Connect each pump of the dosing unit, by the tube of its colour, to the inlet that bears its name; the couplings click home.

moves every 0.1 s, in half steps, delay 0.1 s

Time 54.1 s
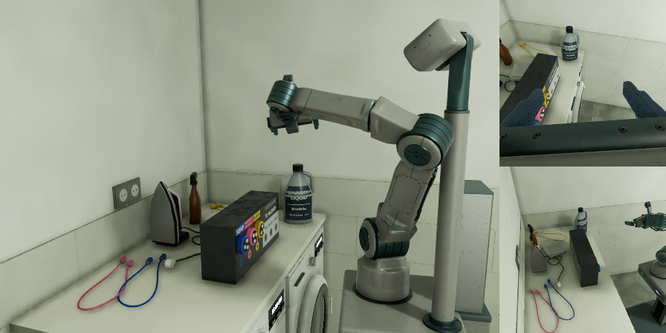C512 R534542586522545586597485482110e593539491

hold
R500500503
R499502510500500497500
R496508521498500496500
R494514538498500493500
R493518554497500489500
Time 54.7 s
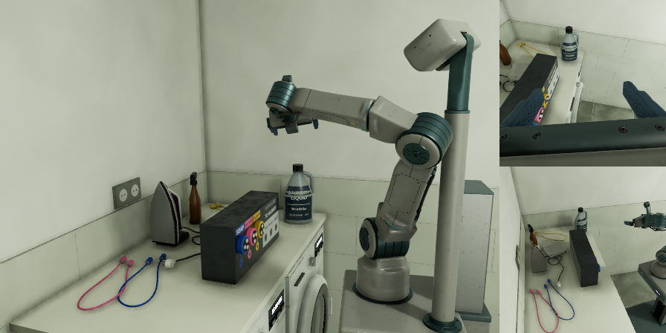C512 R534542587523545586597484482110e592538492

R493524568497500486500
R492532581495498482500e466474545
R495542592494496480500e463472553
R497552602492494479500e463468565
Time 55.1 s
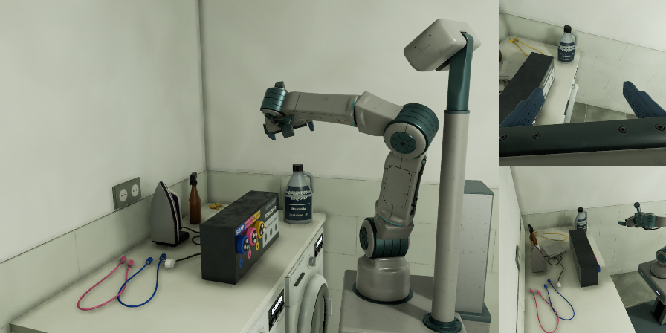C512 R532547600527545585595474483110e586534499

R500562610490492479500e468464577
R504572614487488479500e471464588
R508584616484486479500e478466598
R515594614481484479500e484470606
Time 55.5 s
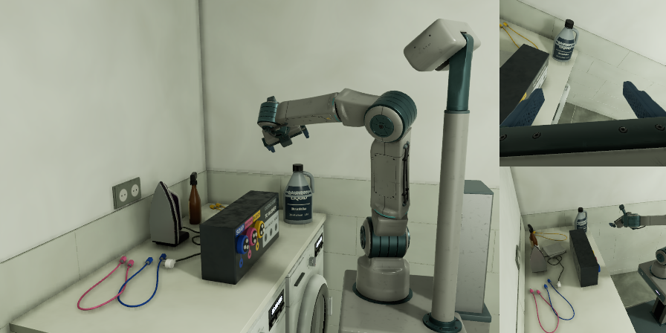C512 R532559622530546583591459490110e580527514

R518606611478480482500e494474613
R522612604477476486500e507480617
R525620593474474492500e521486620
R526624577472470495500e534492618
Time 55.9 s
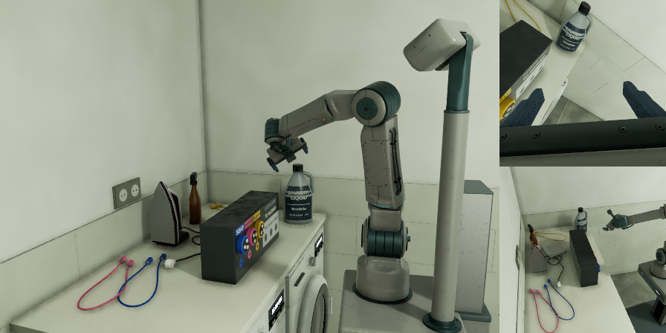C512 R535577642527553580585448505110e578521537

R523624563472468501500e547498616
R519618546473468505500e558506610
R516610532475468512500e573514603
R509602517476466516500e583520593
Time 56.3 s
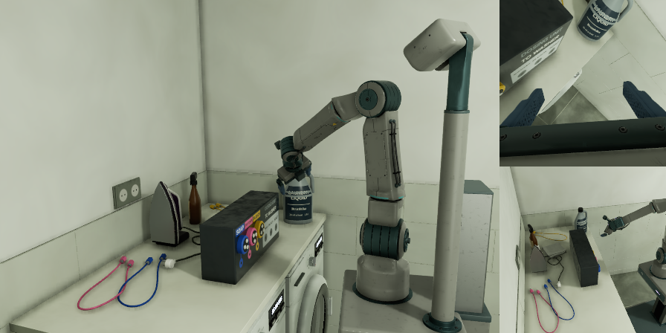C512 R541604658511569572580451534110e587521561

R504586504479466522500e591526581
R501570493482466524500e598532568
R497554486485468527500e603538557
R492538479488470530500e603542546
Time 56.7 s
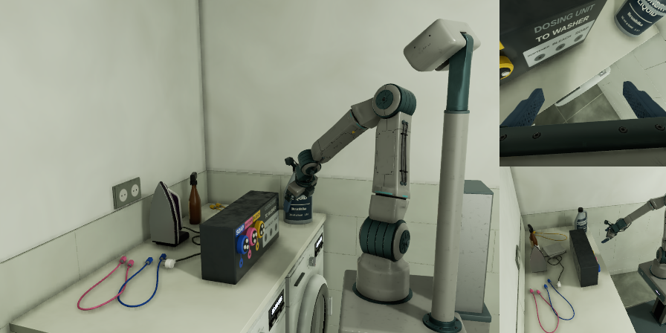C512 R542623660486578561574468559110e605526578

R491524475492472531500e600544534
R491510472495474531500e597544523
R492498473496476530500e591546515
R492490476501478528500e584546508
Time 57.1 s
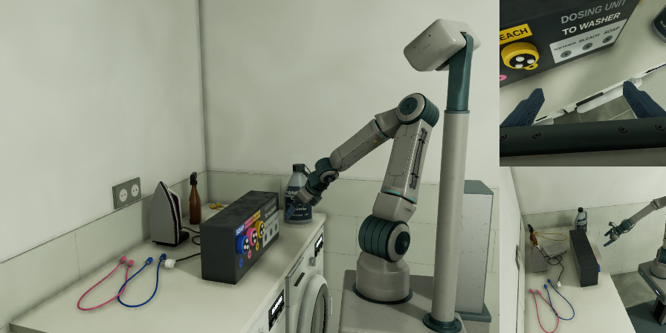C512 R541629656462577551567484573110e625534585

R492484476502480527500e574544501
R495482476503482523500e565540496
R498480479503486520500e555534494
R500482483503490517500e544528495
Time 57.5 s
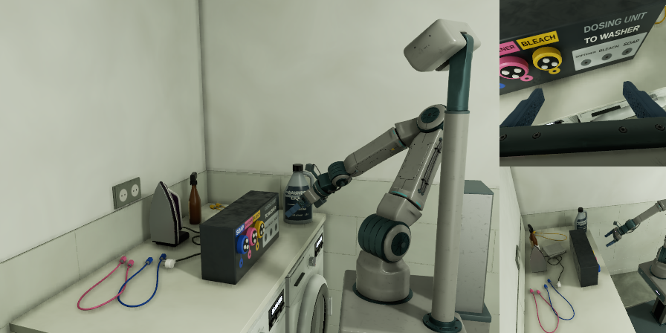C512 R539626651439566544556497583110e640543586

R498484487503492514500e532522495
R498490493503494508500e521516495
R498494496e510508498
Re504502498
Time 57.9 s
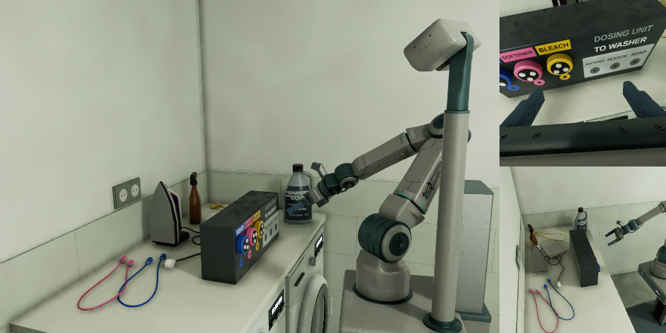C512 R539623648430559541551500586110e647548585

Re500500500
Re500500500
Re500498500
hold
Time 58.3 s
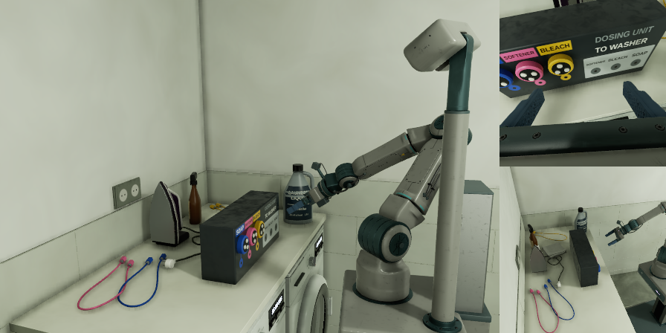C512 R539623648430558541550500586110e648548584

hold
hold
B495500504
B485500514
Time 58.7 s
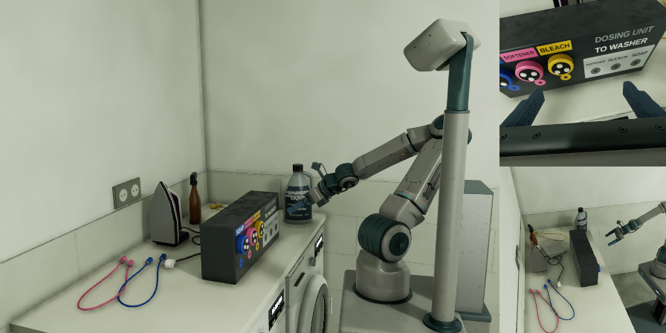C512 R539623648430559541550500586110e648548585

B471499527
R504498499 B458498540
B447498548
R501500499 B439497554
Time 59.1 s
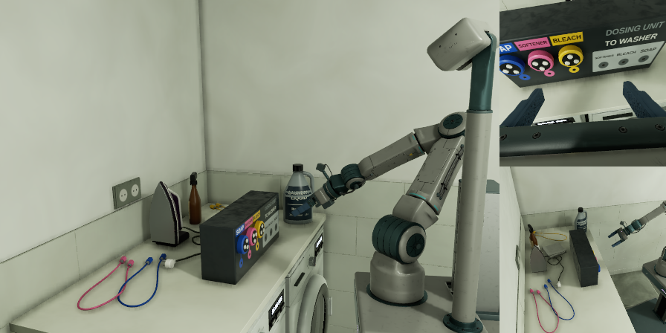C512 R543623640427559535543500590110e655548585

R502500499e500500500 B434497559
Re499498498 B432496563
B432496561
B435496558
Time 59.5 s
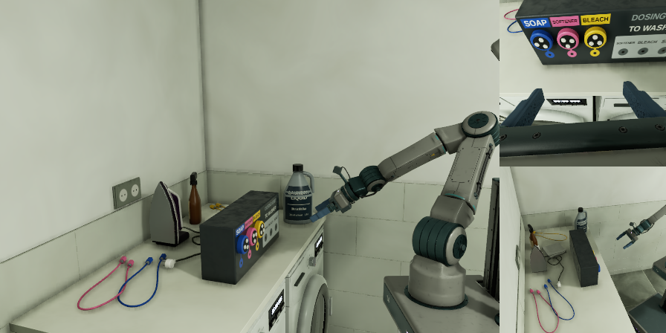C512 R554623623422559523528500596110e673548588

B441497552
B450498544
B461498534
B474499523
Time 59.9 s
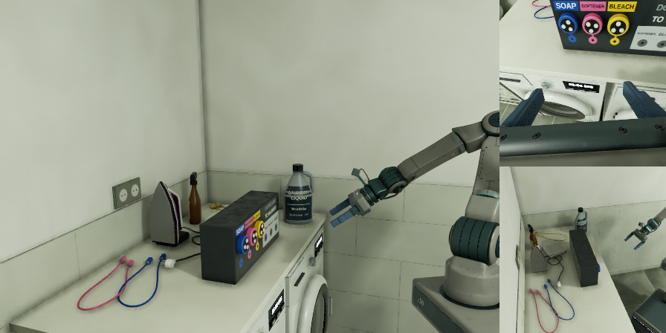C512 R566623612420558511514500599110e689548594

R498500501 B488499511
B502499506
B516500515
B530500531
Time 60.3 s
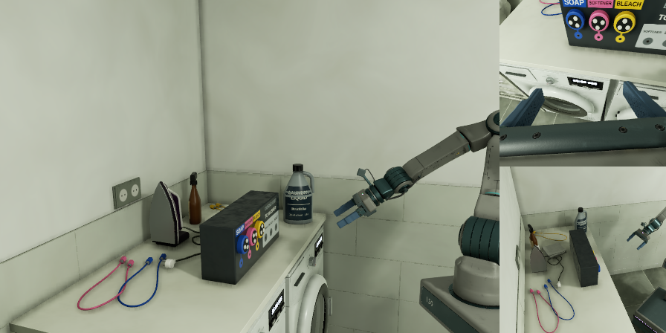C512 R568623609419558509511500599110e693547596

B543501548
R495502498 B553503559
B561504567
R497500497 B566504571
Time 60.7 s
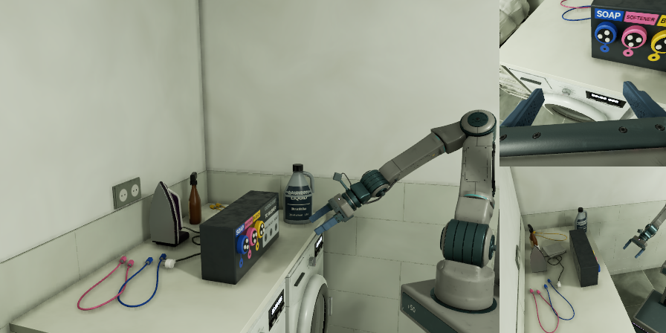C512 R543623592419558498498500600110e673547594

R498500499500500500500 B568505570
R500500498 B567505571
B563505567
B557504557
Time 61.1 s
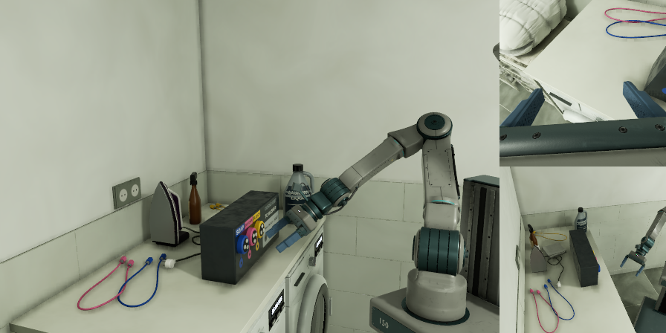C512 R513623562420558484481500598110e636548587

B547503546
B535502533
B521501520
R504498504 B509501506
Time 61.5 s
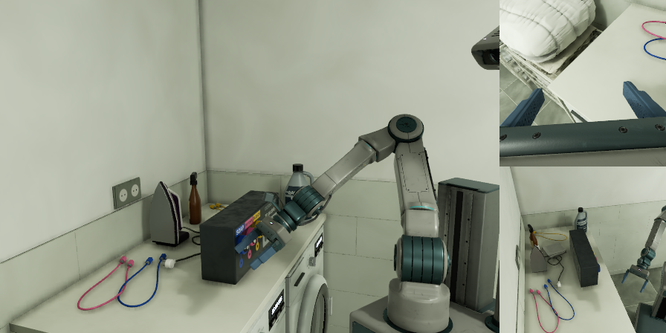C512 R491623533424559473466500594110e611548577

B503501494
B504501483
R500500500 B509501473
R498500500 B513500462
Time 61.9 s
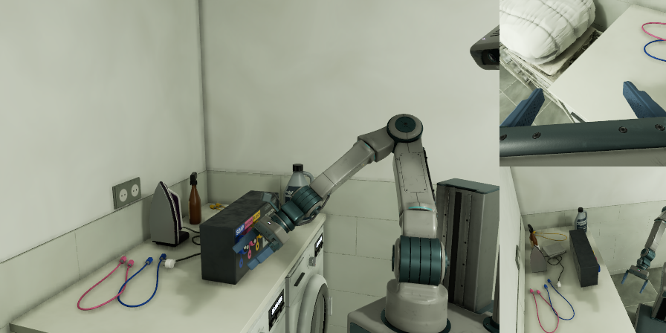C512 R490623535423558474468500595110e609547575

B517500452
R500500502 B520500443
B523499435
R498500502500502500500 B525499426
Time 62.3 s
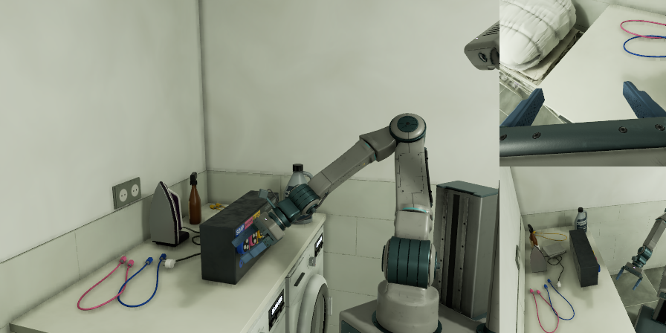C512 R488623547420558484480500598110e610547570

R500500502 B528499418
B529498414
B531498409
B531497406
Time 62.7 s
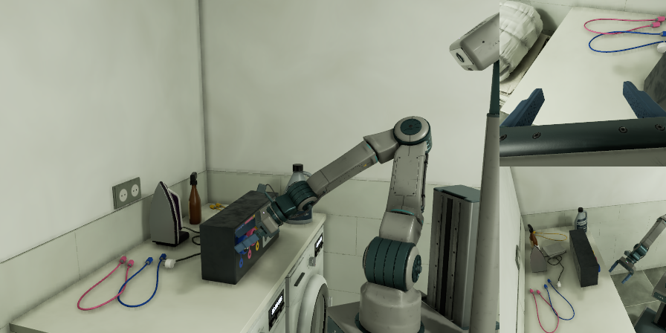C512 R487623567419558502502500600110e613548566

B532497406
B532497405
B532497409
B530497412
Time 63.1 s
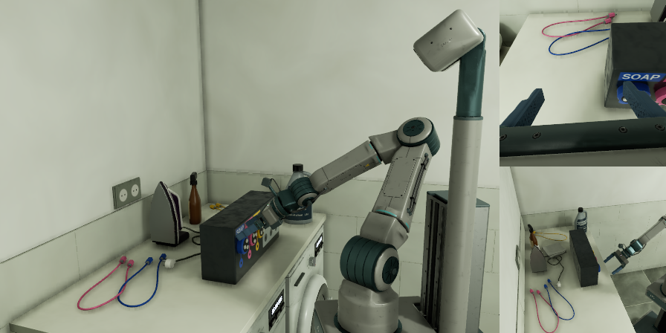C512 R491623587421558520524500597110e614548558

B529497416
B527497423
B525498430
B522498439
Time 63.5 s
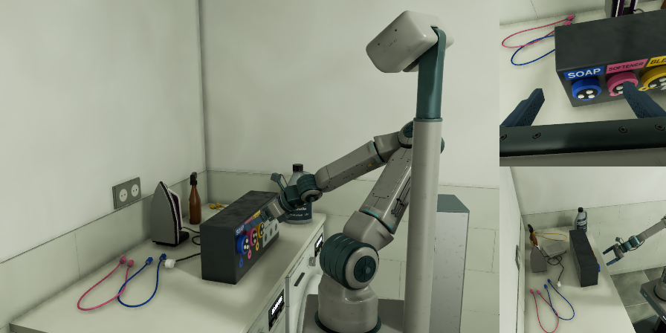C512 R502623609429558539548500588110e613548550

B519498447
R499500499 B516498456
B513499466
B509499478
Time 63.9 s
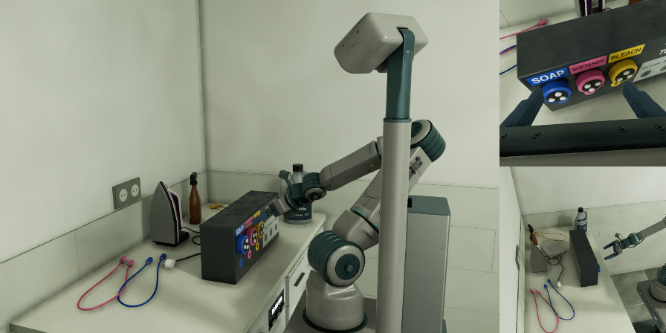C512 R509623619435558548559500581110e612548545

B505499488
R498498499500498500500
hold
hold
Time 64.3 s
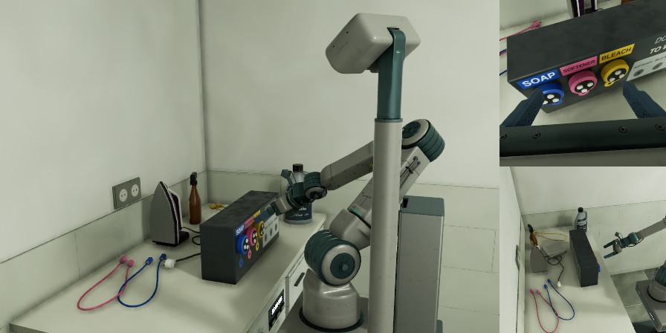C512 R512623623436558550562500578110e610548544

hold
hold
hold
R488496499 B500500500
R474494499498500499500
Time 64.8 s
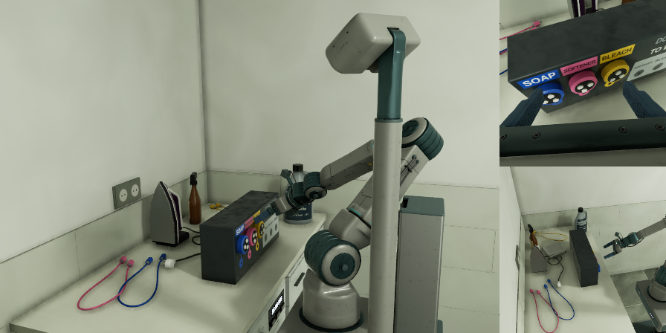C512 R511623622436558550562500578110e609547544

R451488500498500496500
R428482498496500495500
R410480495495500494500
R400482492493500493500
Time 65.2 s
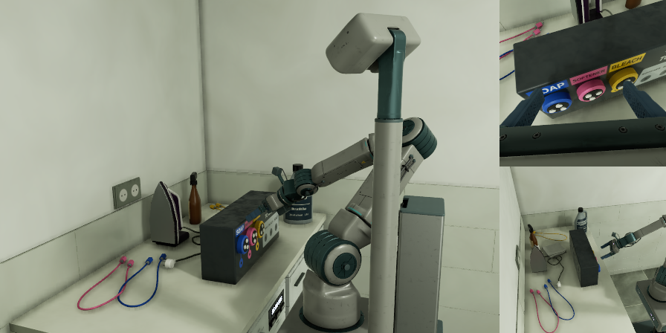C512 R503620622438560550562500578110e606547550

R394486493494500491500
R393490495496500492500
R395494496495500494500e411486552
R397494496495500494500e413494553
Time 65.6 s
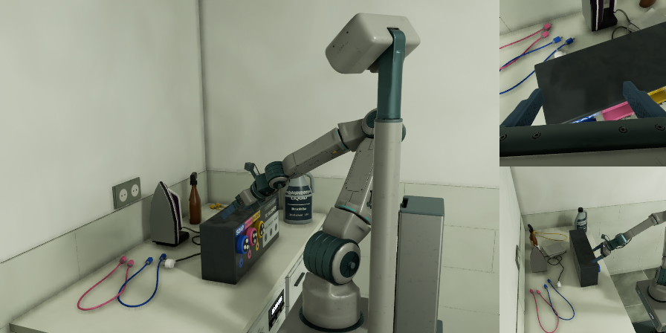C512 R482618621441566547562500578110e588540560

R404496497495502494500e417498547
R415496498496502495500e427502541
R437498499
R461498499498500499500
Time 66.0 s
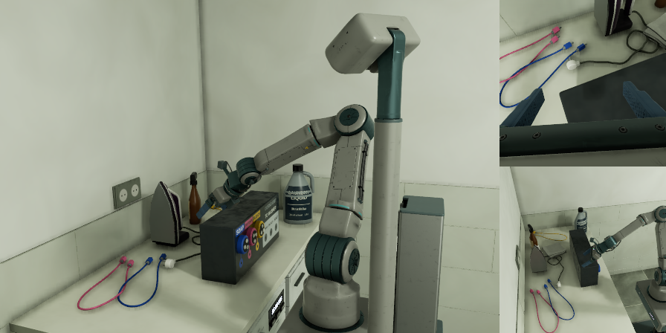C512 R462617621444570545563500578110e571540570

R484500501
hold
R500500500
hold
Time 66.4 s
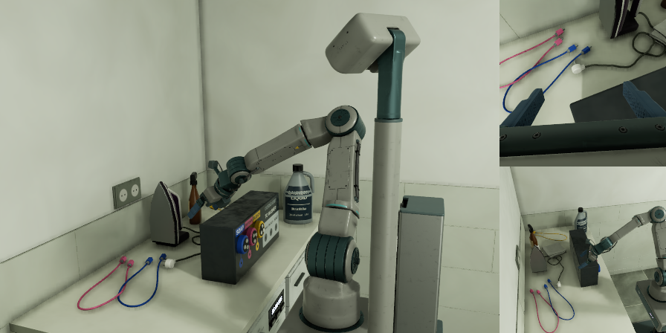C512 R457617621445571544563500578110e567540572

hold
R488500506500504500460
R475504514502510501460
R450508526502518501460
R433514536502526501464e418518535
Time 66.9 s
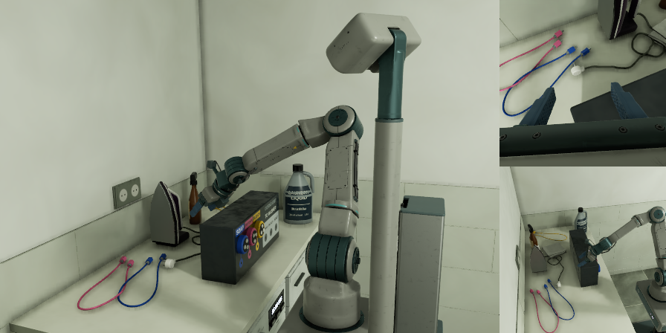C512 R455617622446570546565500576070e564540573

R417520541502532501500e401534550
R411532542502536501500e390546551
R408544540500536500500e381556550
R410554536500536500500e378566543
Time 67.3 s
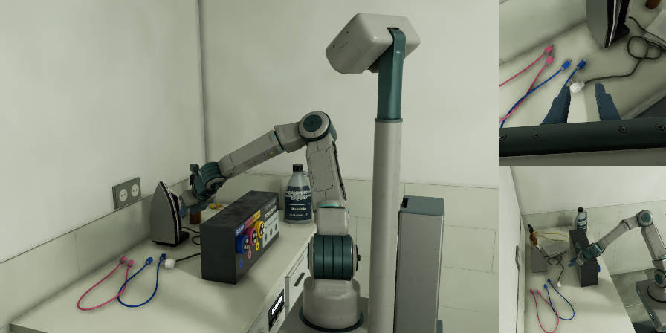C512 R442620629454569556577500564034e545546582

R415562533498536499500
R419568531498536499500
R424576527500536500500
R430582526504538501500
